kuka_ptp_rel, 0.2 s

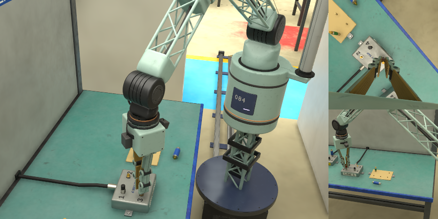R joints -3 54 76 0 50 -153, 968 49 966, 0 0 -100, 41 91 0, 13. Torso joints 197. Base. Camera 1625 582 1771, -69 -49 -53, -60 80 5

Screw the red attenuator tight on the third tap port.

PTP_REL {A1 0.00, A2 -0.05, A3 0.07, A4 0.03, A5 -0.05, A6 16.90}
GRIP(0.0)
